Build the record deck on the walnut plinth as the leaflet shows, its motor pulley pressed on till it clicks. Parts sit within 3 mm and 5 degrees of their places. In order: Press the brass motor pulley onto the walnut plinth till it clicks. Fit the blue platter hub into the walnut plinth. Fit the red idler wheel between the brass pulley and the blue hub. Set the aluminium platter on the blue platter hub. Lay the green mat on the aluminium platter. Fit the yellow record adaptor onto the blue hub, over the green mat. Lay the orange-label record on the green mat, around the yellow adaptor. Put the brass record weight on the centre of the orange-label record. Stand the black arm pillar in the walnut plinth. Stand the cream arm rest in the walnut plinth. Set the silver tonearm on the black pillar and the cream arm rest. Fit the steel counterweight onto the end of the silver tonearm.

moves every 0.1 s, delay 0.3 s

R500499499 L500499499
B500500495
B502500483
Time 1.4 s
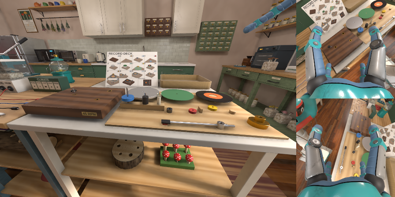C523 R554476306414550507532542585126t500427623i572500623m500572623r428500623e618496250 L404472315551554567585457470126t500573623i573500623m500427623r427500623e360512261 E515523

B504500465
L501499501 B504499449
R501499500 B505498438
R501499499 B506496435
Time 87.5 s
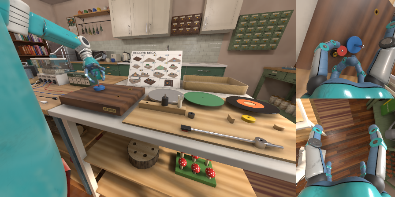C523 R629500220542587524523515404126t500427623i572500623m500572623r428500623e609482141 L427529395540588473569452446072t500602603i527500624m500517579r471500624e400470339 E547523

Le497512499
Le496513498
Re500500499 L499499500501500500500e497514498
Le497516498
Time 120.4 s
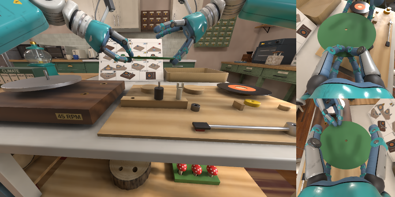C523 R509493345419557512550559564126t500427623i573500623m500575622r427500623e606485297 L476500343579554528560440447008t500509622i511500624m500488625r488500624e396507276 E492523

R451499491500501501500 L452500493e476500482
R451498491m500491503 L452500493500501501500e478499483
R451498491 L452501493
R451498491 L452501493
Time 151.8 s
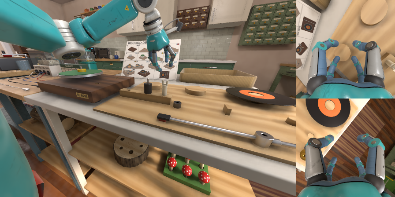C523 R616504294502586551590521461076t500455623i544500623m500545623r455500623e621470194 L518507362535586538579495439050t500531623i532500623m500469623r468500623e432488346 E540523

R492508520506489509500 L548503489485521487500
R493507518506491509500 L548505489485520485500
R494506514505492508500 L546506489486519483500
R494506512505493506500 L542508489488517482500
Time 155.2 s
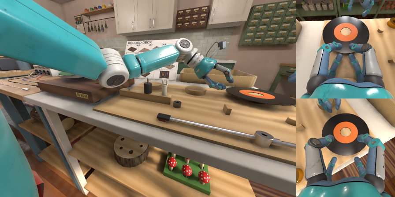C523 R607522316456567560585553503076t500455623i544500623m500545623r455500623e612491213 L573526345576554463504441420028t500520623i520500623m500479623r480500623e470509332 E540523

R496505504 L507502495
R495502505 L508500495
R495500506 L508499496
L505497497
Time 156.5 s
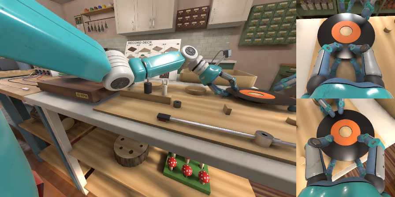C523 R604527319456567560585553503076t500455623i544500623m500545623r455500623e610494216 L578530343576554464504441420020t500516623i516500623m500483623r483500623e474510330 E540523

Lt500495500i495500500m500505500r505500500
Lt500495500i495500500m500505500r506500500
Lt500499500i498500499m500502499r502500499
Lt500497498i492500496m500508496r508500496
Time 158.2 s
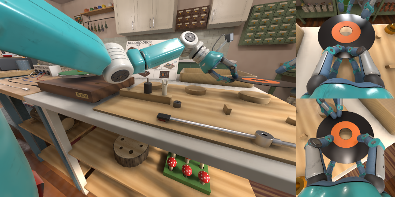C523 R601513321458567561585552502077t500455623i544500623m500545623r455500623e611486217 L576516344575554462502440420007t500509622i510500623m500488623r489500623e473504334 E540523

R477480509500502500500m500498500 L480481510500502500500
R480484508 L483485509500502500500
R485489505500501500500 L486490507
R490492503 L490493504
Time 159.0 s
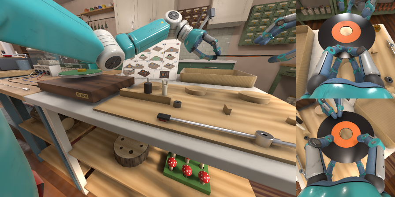C523 R585495328461567563585552497076t500455623i544500623m500545623r455500623e608476224 L561498353573554458498440420007t500509622i510500623m500488623r489500623e465495341 E540523

hold
hold
B497500498
B487500492
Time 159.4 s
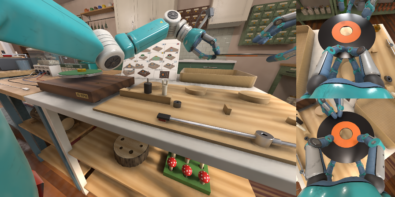C523 R585495328461567563585552497076t500455623i544500623m500545623r455500623e608476224 L561498353573554458498440420008t500509622i510500623m500488623r489500623e465495341 E540523

B474500482
L497496496 B461500473
R498497497 L498497497 B451500465
L500498498 B445500459
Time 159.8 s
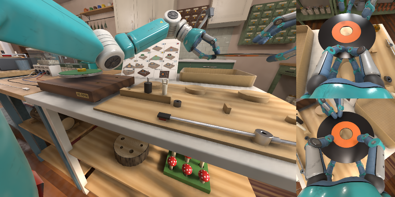C523 R585495328460567562585553497076t500455623i544500623m500545623r455500623e607475223 L561499353573554458498440420008t500509622i510500623m500488623r489500623e464495340 E540523

R500498498 L500498498500501501500 B441499455
B441499451
B444498448
L501499499501500500500 B451498450
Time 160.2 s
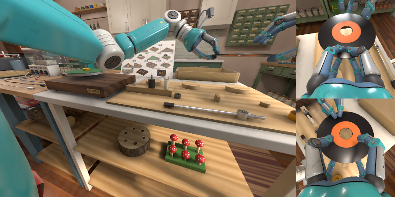C523 R585495328461567563585552497076t500455623i544500623m500545623r455500623e606476220 L561498353573554458498440420008t500509622i510500623m500488623r489500623e464495338 E540523

R500500501500501500500 L500500501 B461497451
B473496457
Lt500498500i494499497m500508496r507499497 B487495465
R500499501m500498499 B497495477
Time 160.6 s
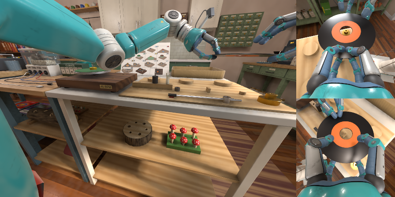C523 R585495328461567563585552497076t500455623i544500623m500545623r455500623e608476224 L561498353573554458497441420008t500509622i510500623m500488623r489500623e465495341 E540523

B501494498
R497498501500499500500 L497499501 B502494516
Rm500499500 Li494499497r507499496 B502494531
R498498499 L498498500i494499497r507499496 B502494543
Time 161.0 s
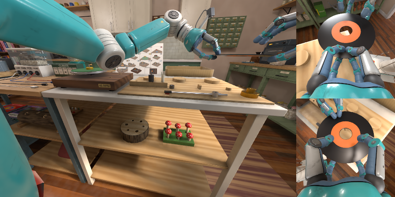C523 R585495328461567563585552497076t500455623i544500623m500544623r455500623e608476224 L561498353573554458497441420007t500509622i511500623m500488623r489500623e465495341 E540523

R499499501 Li494499497r507499496 B502496551
R499499501 L499500501500499500500i494499497r507499496 B502498557
Li495499498r507499497 B502500562
Li495499498r507499497 B502502567
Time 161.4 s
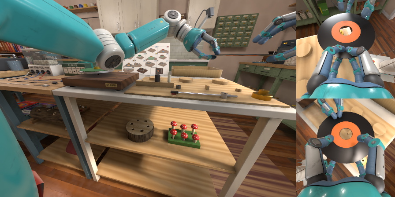C523 R585495328461567563585553497076t500455623i544500623m500544623r455500623e608476224 L561498353573554458497441420007t500509622i511500623m500488623r489500623e465495341 E540523

R500499501 L500499500i495499498r507499497 B502504571
Rm500499501 Li495499498r507499496 B502507574
L499499500i495499498r507499496 B502510576
Li495499498r507499496 B502513576
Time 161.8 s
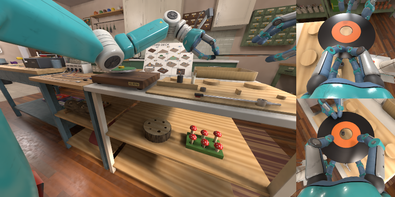C523 R584495329461567563585553497076t500455623i544500623m500545623r455500623e608476224 L561498353573554458498441420008t500509622i510500623m500488623r489500623e464495341 E540523

R499499500 Li495499498r507499497 B501516573
Li495498498r507499497 B501519569
Li495498498r507498496 B500523567
Li495498498r508498496 B500525564
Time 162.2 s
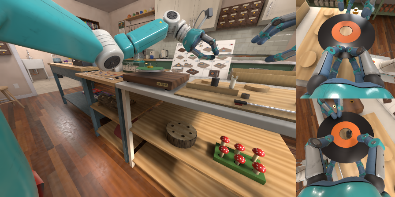C523 R584495329461567563585553497077t500455623i544500623m500545624r455500623e608476224 L560498353573554458498440420008t500509623i510500623m500488623r489500623e464495341 E540523

Lt500499500i495498498r507498496 B500528562
Rm500498499 Li495498498r507498496 B501531558
Li495498498r507498496 B501533554
Li496498498r508498496 B502535548
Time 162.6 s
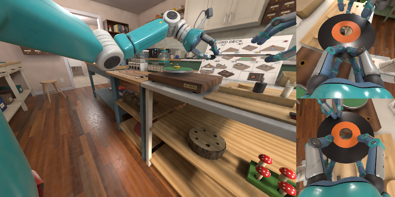C523 R584495329461567563585553497077t500455623i544500623m500545624r455500623e608476224 L560498353573554458498440420008t500509623i510500623m500488623r489500623e464495341 E540523

Li496498498r508498496 B504537546
Rm500498500 Li496498498r508498496 B505539531
R501500501 Li496498498m499508496r508498496 B506541506
L504498495i496498498m499508496r508498496 B505542497
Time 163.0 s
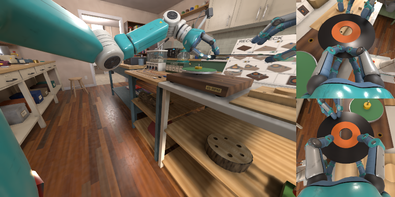C523 R584495329461567563585553497076t500455623i544500623m500545623r455500623e607476224 L560498353573554458498440420008t500509623i510500623m500488623r489500623e464495341 E540523

R499496497 Li496498498m499508496r508498496 B509542494
L499498499i496498498m499508496r508498496 B519542496
Li496498498m499508496r508498496 B533542487
R504502502 L504502502500501501500i496498498r508498496 B545541481
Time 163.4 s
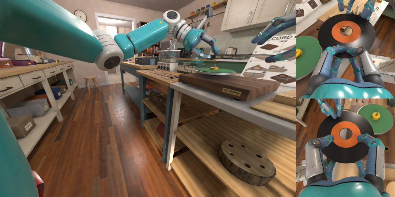C523 R585495328461567563585553497076t500455623i544500623m500544623r455500623e608476226 L561498353573554458498441420008t500509623i510500623m500488623r489500623e463495341 E540523

Rm500499500 Li496498498r508498496 B555540479
L499498499i496498498r508498496 B560539479
Li496498498r508498496 B562538478
Li496498498r508498496 B561537478
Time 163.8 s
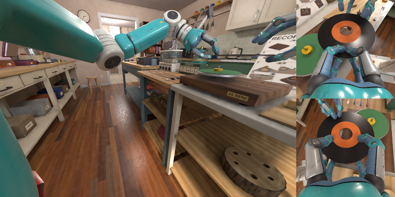C523 R585495329461567563585553497076t500455623i544500623m500544623r455500623e610476226 L561498353573554458497441420008t500509623i510500623m500488623r489500623e467495343 E540523

Li496498498r508498496 B555536478
Li496498498r508498496 B546535477
Li496498498r508498496 B534535476
Li496498499m499508496r508498496 B520535476
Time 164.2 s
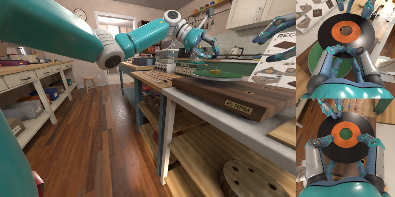C523 R585495328461567563585553497076t500455623i544500623m500545623r455500623e608476224 L561498353573554458497441420008t500509623i510500623m500488623r489500623e464495340 E540523

Li496498499m499508496r508498496
Li496498499m499508496r508498496
Rm500499501 Li496498498r508498496
Li496498498r508498496
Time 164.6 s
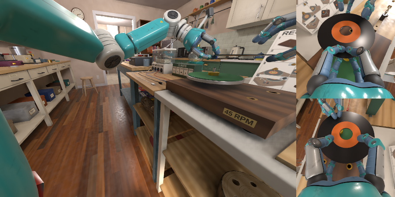C523 R584495328460567563585553497076t500455623i544500623m500545623r455500623e608476221 L560498353573554458497440420008t500509623i510500623m500488623r489500623e466495341 E540523

Li497498498r508498496
Rm500498500 Li496498498r508498496
Li496498499m499508496r508498496
Li496498499m499508496r508498496
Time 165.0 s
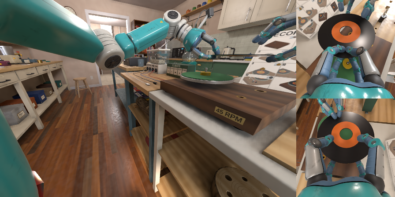C523 R584495328461567563585553497077t500455623i544500623m500546624r455500623e608476224 L561498353573554458497441420008t500509623i510500623m500488623r489500623e465495340 E540523

Li496498499m499508496r508498496
Rm500497499 Li497498498r507498496 B500500500
R497499500 L498500501i497498498r507498496
R491500501500500500500 L492500503500500500500i497498499m499508496r507498496
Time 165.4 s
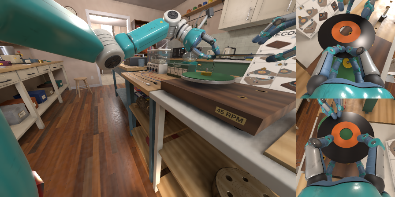C523 R584495328461567563585553497077t500455623i544500623m500545624r455500623e608476224 L561498353573554458497441420008t500509623i510500623m500488623r489500623e465495340 E540523

R493502502500502500500 L494503503500502500500i496498499m499508496r507498496
R490505503500503500500 L492505505500503500500i496498499m499508496r507498496
R481504504m500499500 L484504506500503500500i497498498r507498496
R474506507500502500500 L478506510501502500500i497498499m499508496r507498497
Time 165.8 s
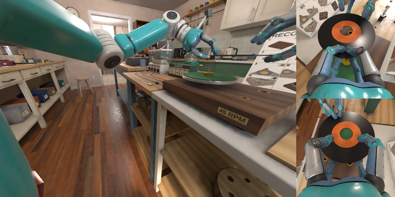C523 R583495329461567563585553497076t500455623i544500623m500544623r455500623e608476224 L560498354573554458497440420008t500509623i510500623m500488623r489500623e464495341 E540523

R473508510500503500500 L476509512501502501500i497499499m499508496r507498497
R474508510500503500500 L476509512500503501500i497499499m499508496r507498497
R476507508500502500500m500499500 L479506510500503500500i497499499m499508496r507498496
R480505506500502500500 L483505508500502500500i497499499m499508496r507498496
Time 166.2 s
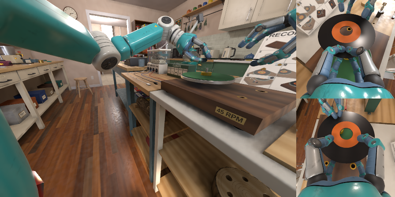C523 R575499332463567564585553493076t500455623i544500623m500544623r455500623e605477227 L552502358571554455494441420008t500509623i510500623m500488623r489500623e459497342 E540523

R485504504 L487505506i497499499m499508496r507498496
R489502503500501500500m500499500 L491503504500501500500i497499499m499508496r507498497
R493502502 L495502502i497499499m499508496r507498497
R497502500m500499500 L498502501501501501500i497499499m499508496r507498497
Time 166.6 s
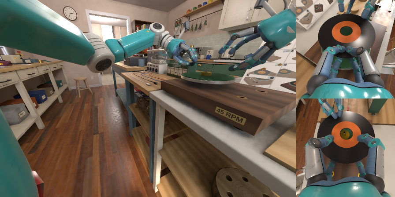C523 R566502336466567566584553490076t500455623i544500623m500544623r455500623e602477231 L544505362570553452491440420008t500509623i510500623m500488623r489500623e455497342 E540523

R499502499 L499502499i497499498m499508496r507498496
R500502499 L500502498i497499499m499508496r507498496
L500502499i497499499m499508496r507498496
L500500499500500500500i497499499m499508496r507498496
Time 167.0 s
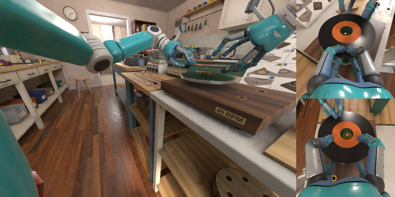C523 R563504337466567566584553490076t500455623i544500623m500545623r455500623e601478232 L542507364569554451490440420008t500509623i510500623m500488623r489500623e454498343 E540523

Li497499499m499508496r507498497
R499499499 Li497499499m499508496r507498497
Li497499499m499508496r507498497
R500500500 L500500500i497499499m499508496r507498496
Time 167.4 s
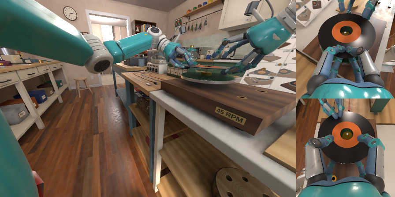C523 R563505337466567566584553490076t500455623i544500623m500545623r455500623e601478232 L542508364569554451490441420008t500509623i510500623m500488623r489500623e454498342 E540523

R500502501 L500503501i497499499m499508496r507498496
R500504502 L500505501i497499499m499508496r507498496
R500505501 L500506501i497499499m499508496r507498497
R500505500m500498501 L500506501i497499499m499508496r507498497
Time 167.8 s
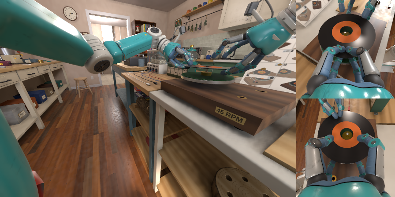C523 R563505337466567566584553490076t500455623i544500623m500545623r455500623e601479232 L542508364569554451490440420008t500509623i510500623m500488623r489500623e454498342 E540523

R500504500 L500505500i497499499m499508496r507498497
R500502498 L500502499i497499499m499508496r507498496
R500500496m500498500 L499500499i497499499m499508496r507498496
R502499494 Li497499499m499508496r507498496
